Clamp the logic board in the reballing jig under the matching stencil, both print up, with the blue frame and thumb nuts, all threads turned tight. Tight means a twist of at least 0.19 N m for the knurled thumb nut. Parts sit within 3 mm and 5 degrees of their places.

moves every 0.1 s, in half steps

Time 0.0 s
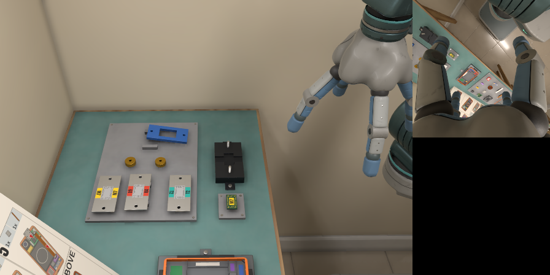C543 R561606375500600500500500400161t500407658i593500658m500593658r407500658e625563399

hold
Ri503500499r497500499
Ri511500495r489500495
Ri518500490r482500490
Ri521500487r479500487
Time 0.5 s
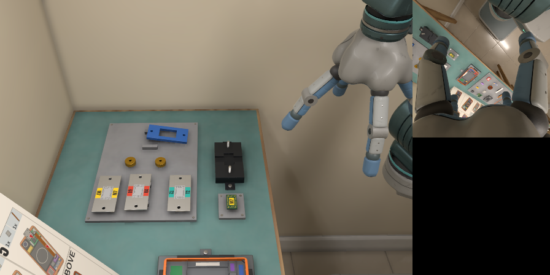C543 R561606375500600500500500400161t500407658i606500651m500593658r394500651e625563399

hold
Ri512500491r488500491
Ri509500493r491500493
Ri507500494r493500494
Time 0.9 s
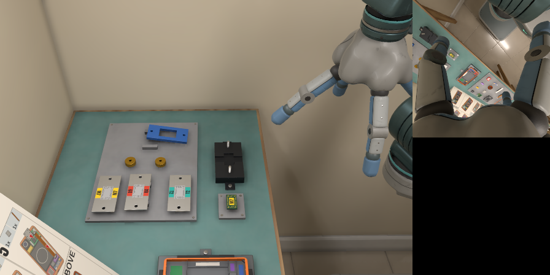C543 R561606375500600500500500400161t500407658i622500640m500593658r378500640e625563399

Rt500501500m500499500
R500506504500506500500t500512500m500488500
R502514508500514500500
R502522513500524500500t500511499m500489499
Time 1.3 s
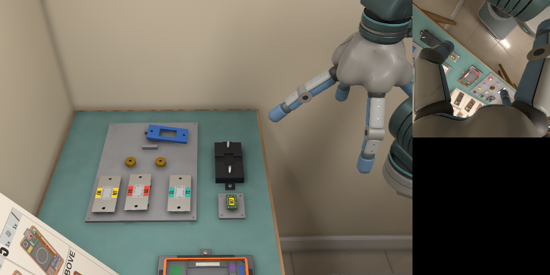C543 R561608377500600500493500400146t500418658i624500638m500583658r376500638e626563399

R502530517500532500500t500511499m500490499
R503534519500536500500t500512500m500489500
R503534521500538500500t500512500m500488500
R503534521500538500500t500513500m500488500
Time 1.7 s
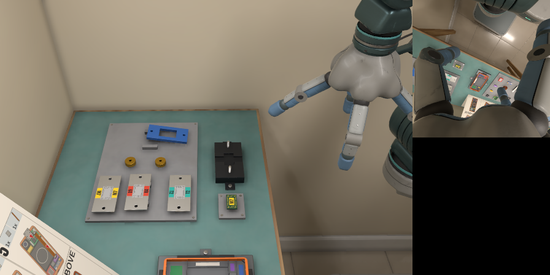C543 R561615381500600500468500405118t500433657i624500638m500570658r376500638e629564399

R502534521500538500500t500512500m500488500
R502534521500538500500t500512500m500488500
R503534519500536500500t500512500m500488500
R503536519500536500500t500512500m500488500e512502496
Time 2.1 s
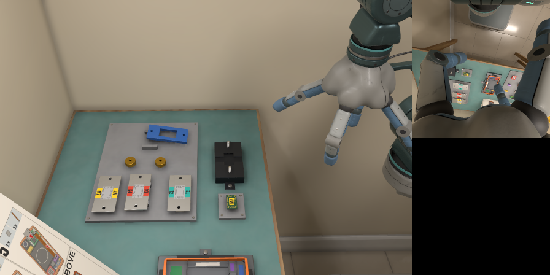C543 R562623385500600500444500417088t500448657i624500638m500556658r376500638e632565398

R501536520500536500500t500512500m500488500e510502497
R503536523500538500500t500512500m500488500
R503534521500538500500t500512500m500488500
R503534519500538500500t500512500m500487500
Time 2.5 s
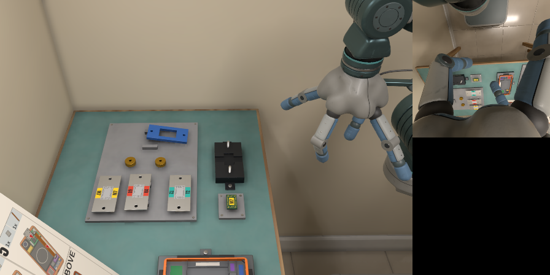C543 R562630389500600500423500436059t500464658i624500638m500541658r376500638e634565396

R503534521500536500500t500512500m500487500
R503536519501536502500t500512500m500487500
R503538519501538502500t500512500m500487500
R502540521500538500500t500505500m500487500
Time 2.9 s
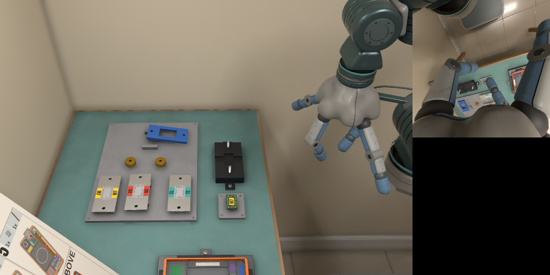C543 R563638393500600500409500459028t500479658i624500638m500526658r376500638e635566394

R502542521500536500500t500506500m500494500
R502546521500536500500t500503500m500494500
R503550521500538500500t500504498i499500501m500494497r501500501e493494499
R503558519500536500500t500509495i496500503m500485493r504500503e486490507
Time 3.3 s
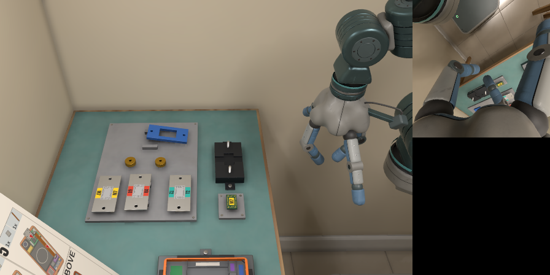C543 R563648397500600500401500485015t500483656i624500638m500517657r376500638e633565392

R501568520501532502500t500500501i501500500m500499500r499500500e476482541
R500570513501524502500t500497502i501500499r499500499e467476568
R502562508500512500500e465480564
R503542501e474488537
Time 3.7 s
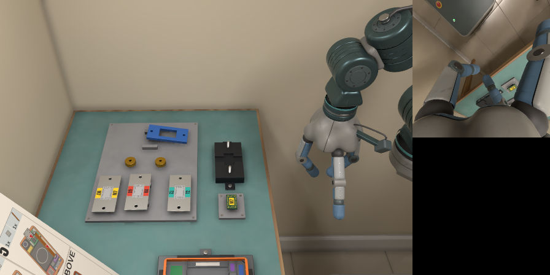C543 R564662400501600500400501499016t500482657i624500638m500517657r376500638e626561403

R501518497e490496516
R500502500499500503500e500498504
hold
R500500500
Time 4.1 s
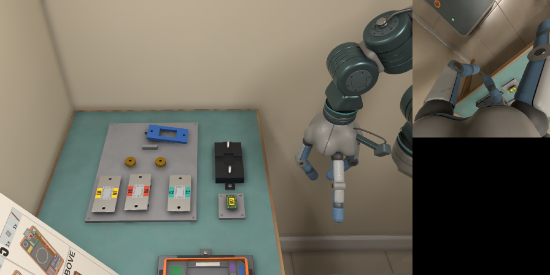C543 R564663400500600500400500499016t500482657i624500638m500517657r376500638e625560405

B501500500
B508500500
B521500500
B535500500
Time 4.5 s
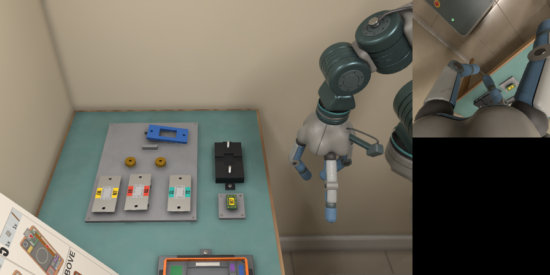C543 R558663400499600500400499499016t500482658i624500638m500517657r376500638e621560405

B547500500
B554500500
B558500501
B558500501
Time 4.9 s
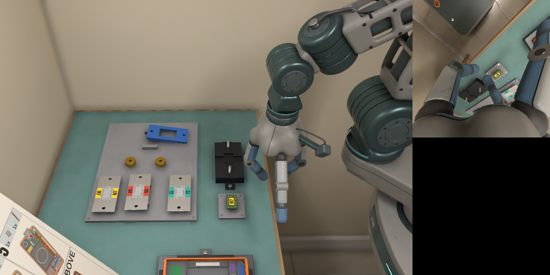C543 R537663400500600500400500499016t500482658i624500638m500517657r376500638e599560405

B554500501
B545500500
B533500500
B518500500
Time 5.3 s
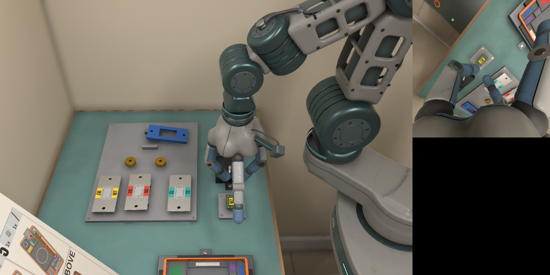C543 R516663400500600500400500499016t500482658i624500638m500517657r376500638e579560404

hold
hold
hold
hold
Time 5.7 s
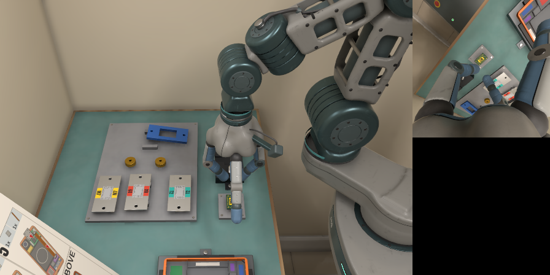C543 R516663400500600500400500499016t500482658i624500638m500517657r376500638e577560404

R500520500e483496511
R502540499e465492515
R503560501e449494514
R500566500e441500507
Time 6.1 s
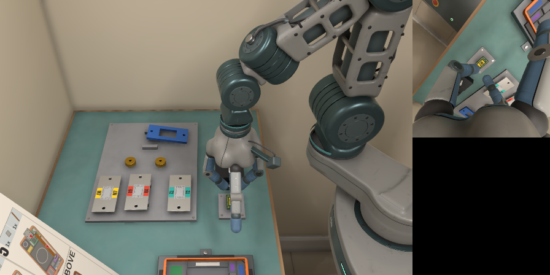C543 R516672399500600500400500499016t500482658i624500638m500517657r376500638e571559407

R502562499e445504502
R500550500e455506500
R500534500e469506500
R500520500e480506501
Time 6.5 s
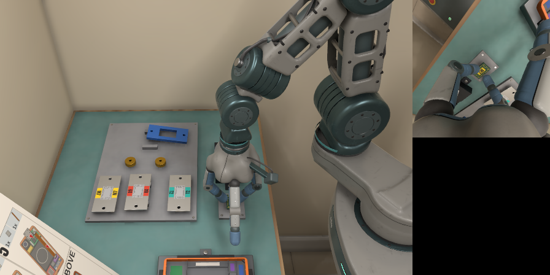C543 R516682399500600500400500499016t500482658i624500638m500517657r376500638e561560407

R502510499
hold
hold
hold
Rm500495500
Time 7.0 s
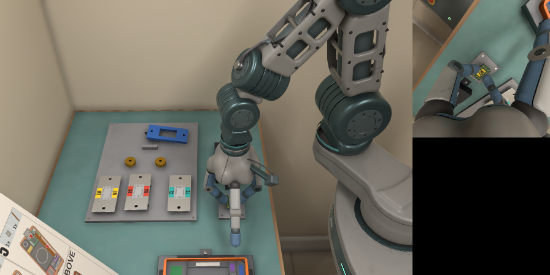C543 R516682399500600500400500499016t500482657i624500638m500518657r376500638e560560407

hold
R500498500m500498500
Rt500504498i499500501m500497498r501500501
Rt500506497i497500503m500494496r503500503
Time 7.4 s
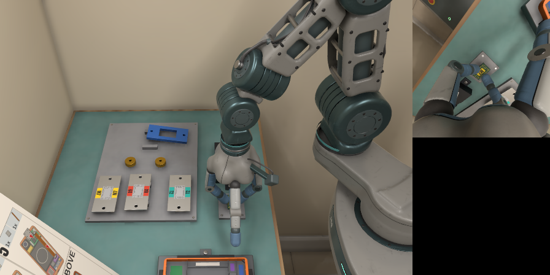C543 R516682399500600500400500499011t500484657i623500638m500514657r377500638e560560407

Rt500507498i495500504m500492496r505500504
Ri493500505r507500505
Rt500503499i493500505r507500505
R498498501i493500505r507500505
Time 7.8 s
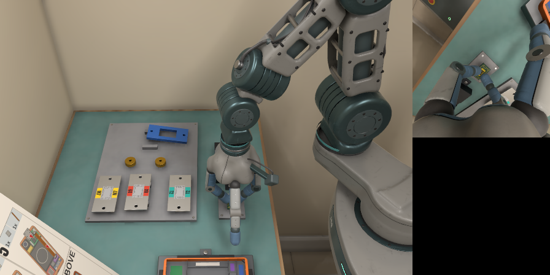C543 R516682399500600500400500499006t500487656i616500644m500511656r384500644e560560407

R500492500i494500504r506500504
R500476500i494500504m500495497r506500504e523500511
R500460500i495500504r505500504e539498516
R501456520i495500503r505500503e544500521
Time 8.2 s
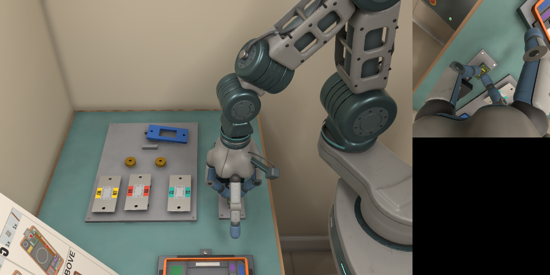C543 R516676400500600500400500499006t500487656i609500649m500511655r391500649e565560409

R499462552i495500503r505500503e539502525
R498476581i494500504r506500504e527502527
R499490597e513504527
R499498601i495500503r505500503
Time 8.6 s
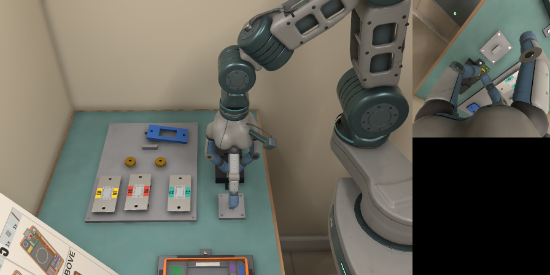C543 R516672416500600499400500499006t500487656i603500653m500511655r397500653e571560414

R500500603i494500503r506500503
R500510589
R500526563
R499536534
